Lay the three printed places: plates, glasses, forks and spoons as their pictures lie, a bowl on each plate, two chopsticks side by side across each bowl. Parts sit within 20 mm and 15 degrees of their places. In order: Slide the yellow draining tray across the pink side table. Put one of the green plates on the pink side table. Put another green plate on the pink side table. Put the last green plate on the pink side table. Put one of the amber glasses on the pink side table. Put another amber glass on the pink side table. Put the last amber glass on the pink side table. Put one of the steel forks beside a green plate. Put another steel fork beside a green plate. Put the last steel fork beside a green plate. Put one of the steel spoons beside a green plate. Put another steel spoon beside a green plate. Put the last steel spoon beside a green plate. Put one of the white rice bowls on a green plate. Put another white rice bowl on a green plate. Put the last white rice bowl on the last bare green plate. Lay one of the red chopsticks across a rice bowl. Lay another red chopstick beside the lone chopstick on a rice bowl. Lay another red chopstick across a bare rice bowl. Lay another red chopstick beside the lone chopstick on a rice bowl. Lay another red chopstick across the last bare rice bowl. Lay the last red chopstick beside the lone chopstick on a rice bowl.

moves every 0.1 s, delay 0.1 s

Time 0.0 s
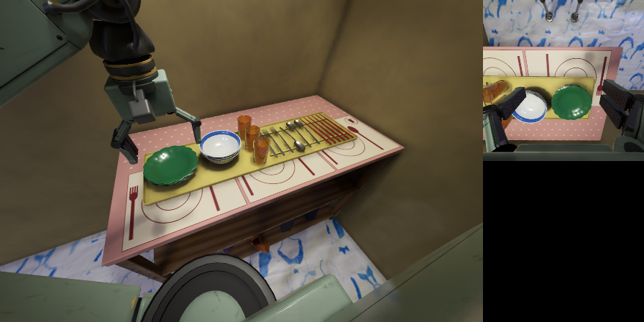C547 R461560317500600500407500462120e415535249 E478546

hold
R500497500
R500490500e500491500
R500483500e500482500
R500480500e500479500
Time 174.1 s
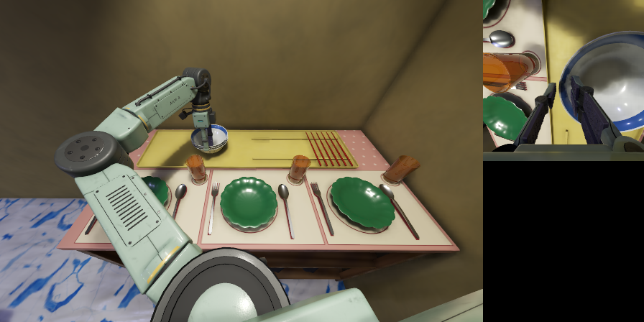C547 R465612379500598483501517598026e430560307 E486547

hold
R500500500500500500474
hold
hold
hold
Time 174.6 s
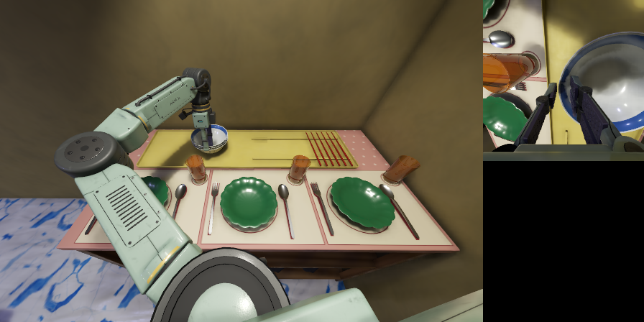C547 R465612379500598483501517598020e430560307 E486547

hold
hold
hold
hold
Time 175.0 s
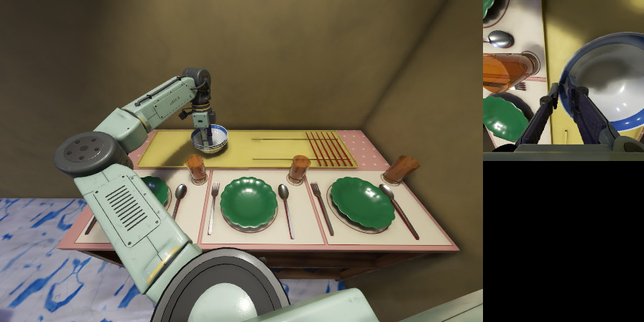C547 R465611379500599483500517599014e430560307 E486547

hold
hold
R500500499
R500497498
R500494498
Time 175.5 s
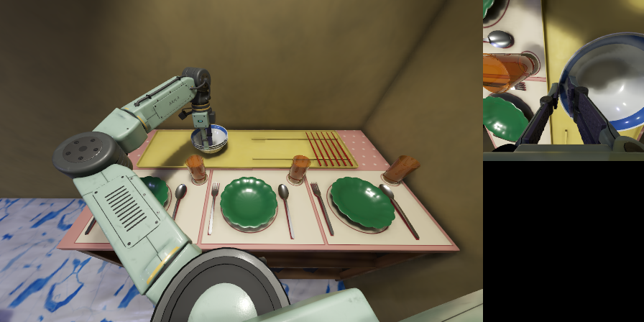C547 R465611379500599484500516599014e429560306 E486547

R500492497
R500493498
hold
hold
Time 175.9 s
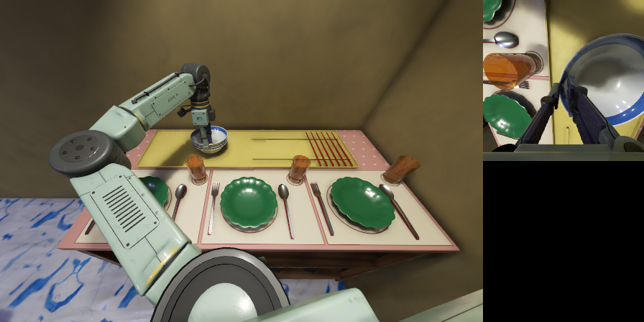C547 R465608378500599484501516599012e429559306 E486547

hold
R500500499503500500500
R500499498507500500500e491495487
R500498497513500500500
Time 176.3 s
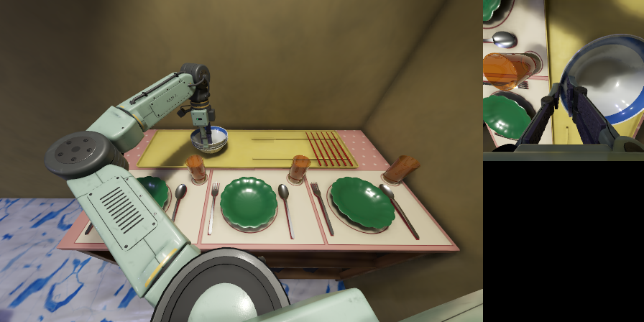C547 R465608378500599488501512599011e429559305 E486547

R500497497518500500500
R499497497520500500500
R499497497520500499500
R500498497521500499500
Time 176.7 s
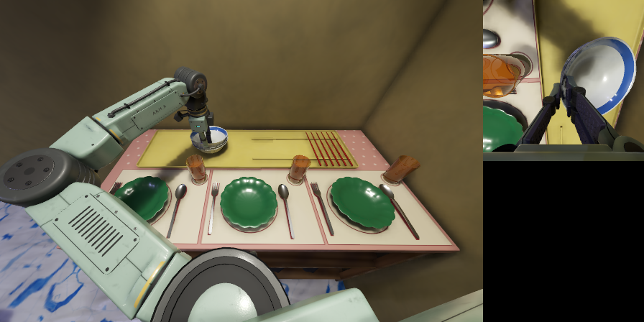C547 R465607377499599515500485599007e420558293 E486547

R500497497521500500500e483508465
R500494498518501500500
R500490499516501499500
R500488500513500499500
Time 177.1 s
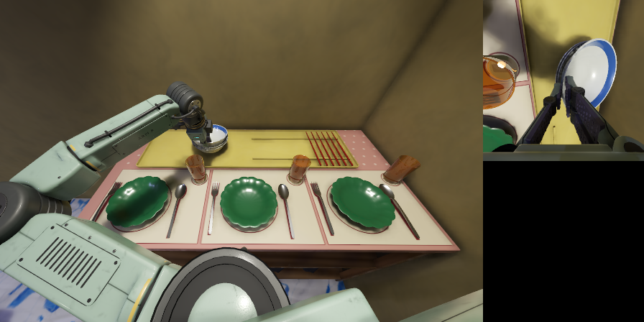C547 R465605376500590543501457590006e413562278 E486547

R500489500509500500500
R501492500505500500500
hold
hold
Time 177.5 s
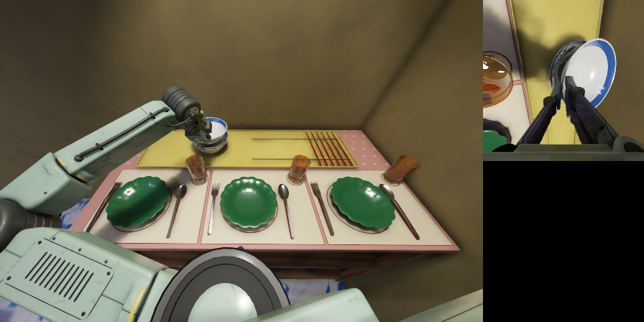C547 R465601376501585553501447585006e411564273 E486547

hold
R499491500
R499480500e502488499
R498469498e502484497
R494465493501502500500e501486492
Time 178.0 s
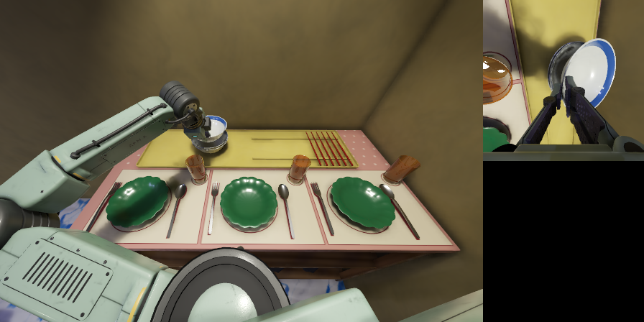C547 R465597376501585553501447585006e411562272 E486547

R480469480501506500500e495496473
R466477467501510500500
R458484458501512500500
R456491455501513500500e492526445
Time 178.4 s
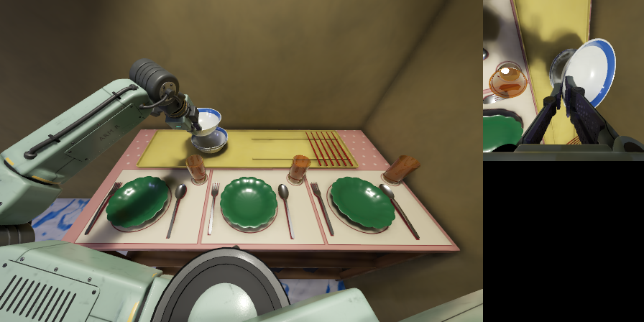C547 R457585368505585553508447585006e409560262 E486547

R456495455501513500500e496528448
R454497454500513500500e500526454
R455499455500513500500e503525459
R455502455500513500500e504525463
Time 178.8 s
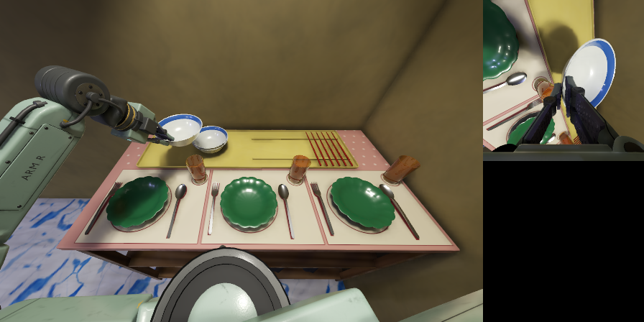C547 R438582348515585551524447581006e407572240 E486547

R455504455501513500500e506525468
R455507455501513500500e508522471
R456515455500513501500e508522475
R458521457500512501500e509522477
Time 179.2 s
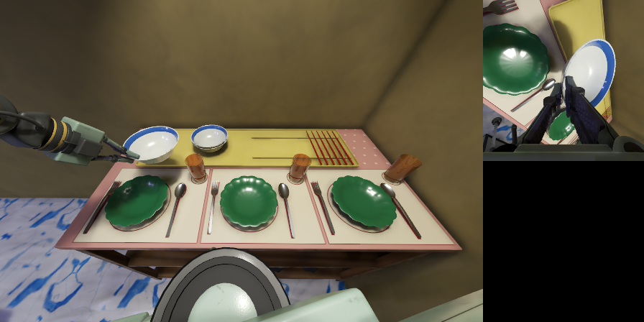C547 R419582329525584547540446575006e409581226 E486547

R462533461500511500500e510521477
R467540467500510500500e511513475
R476547475500507500500e511518480
R485550484500504500500e510526488
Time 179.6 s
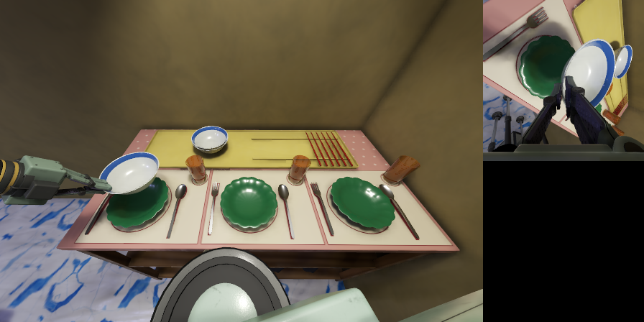C547 R402596312533585542552447567006e413590215 E486547

R493540493500502500500e508523493
R498525498
R500515499
R500510500
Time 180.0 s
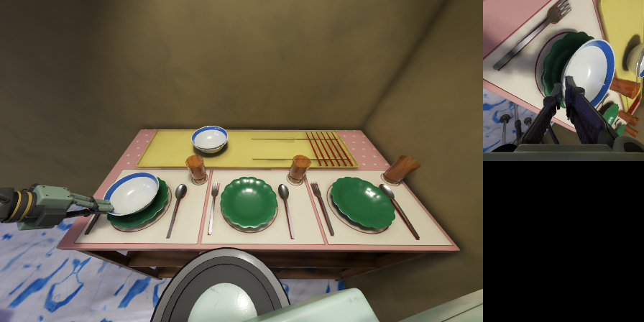C547 R398613308534585540555447565006e417599212 E486547

R500505500
hold
hold
R500501500500500500520
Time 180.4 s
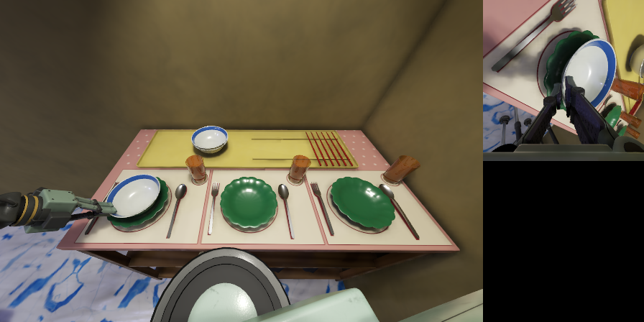C547 R398616308534585541555447565006e417601211 E486547

hold
hold
hold
hold
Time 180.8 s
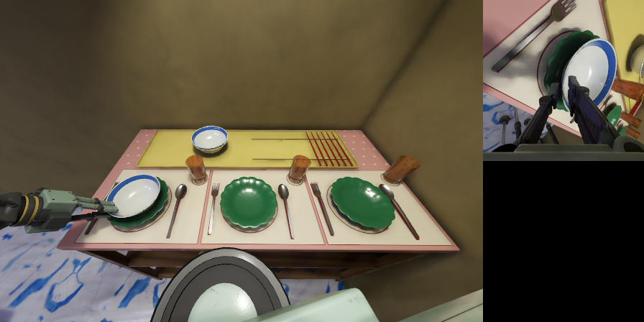C547 R398616308534585541555447565020e417601211 E486547

hold
R500498500
R497491496
R495482494
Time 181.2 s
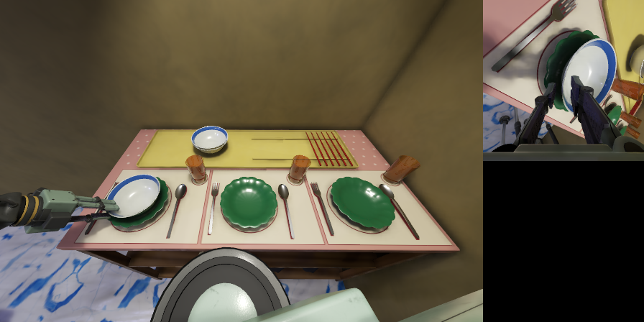C547 R398616308534585541555447565026e417601211 E486547

R497472497499500500500e494480502
R504467504498499501500e492474505
R516471520495497504500e490473511
R529481535492494506500e487471521
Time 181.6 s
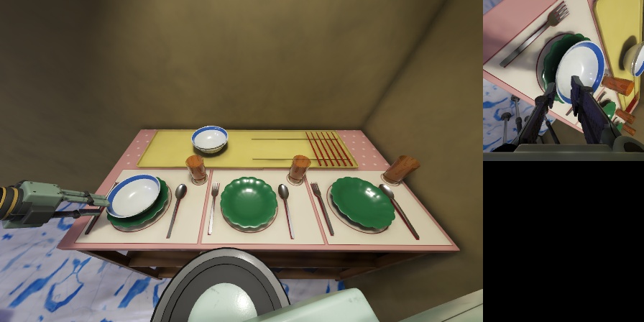C547 R397605307533586540555448566026e415594212 E486547

R537489544490493507500e485469531
R540493547490492507500e485466539
R541496547490492507500e488465545
R542498548489492507500e490465555
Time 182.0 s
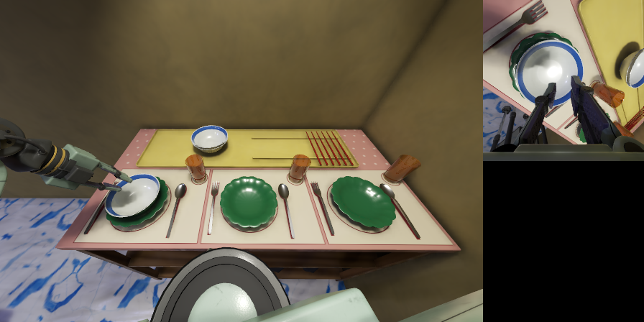C547 R412598324521593530552464577026e409579225 E486547

R541499548489492507500e495465563
R541500549489492507500e501465568
R541501548489492506500e508470572
R540501547488492505500e516472575
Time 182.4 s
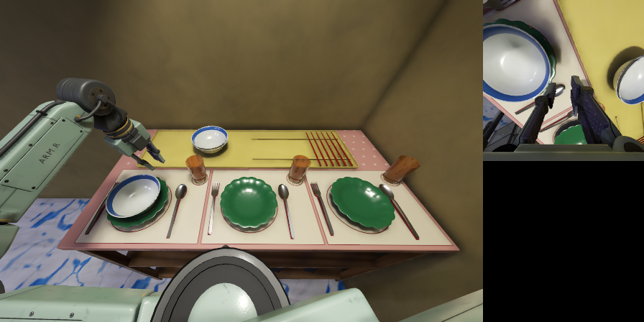C547 R430599346508599515545483588026e407564252 E486547

R540503547488492505500e523478575
R542504548488492505500e531484577
R541507547489492505500e537491573
R537511543489493504500e540497565
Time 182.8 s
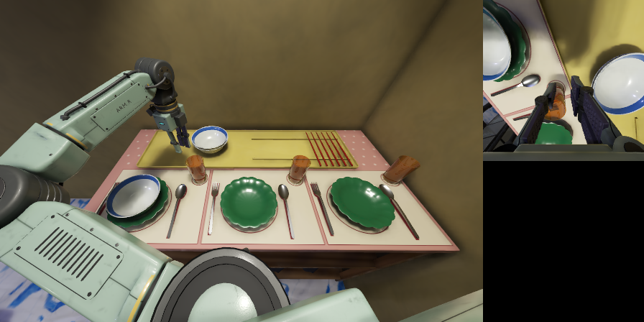C547 R448600366499600496535504594026e417555285 E486547

R528514533492495503500
R516515519496497502500
R507510508
R501504502
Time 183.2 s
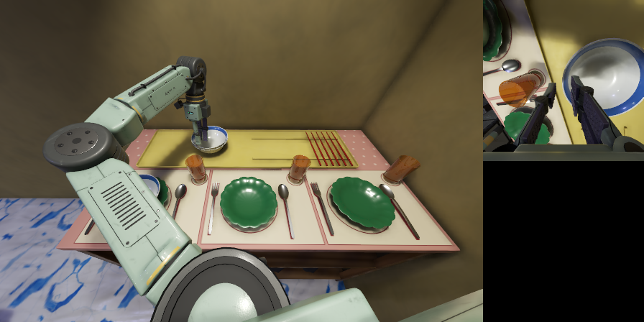C547 R460605380495598483527517595026e431555307 E486547

hold
hold
R499507499
R499512498
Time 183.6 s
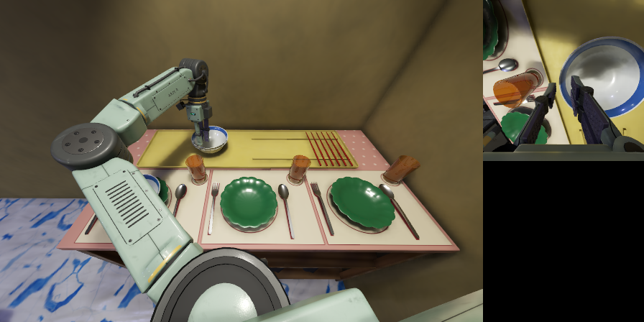C547 R461606381495599484526517595026e432556307 E486547

R499515497
R499514497
R499512497
R499509498
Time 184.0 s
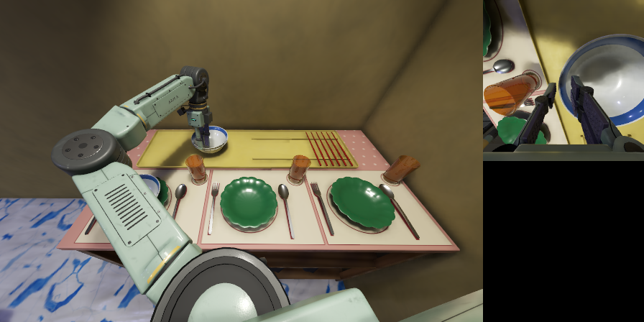C547 R460612380495599484526517595026e430559306 E486547

hold
R500501500
hold
hold
R500500500499500500474
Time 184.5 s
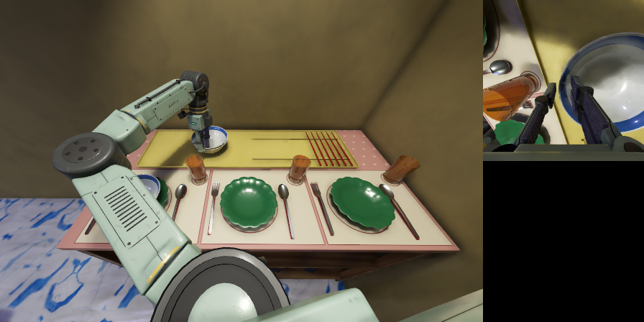C547 R460614379495599484526517595026e429560306 E486547

hold
hold
hold
hold
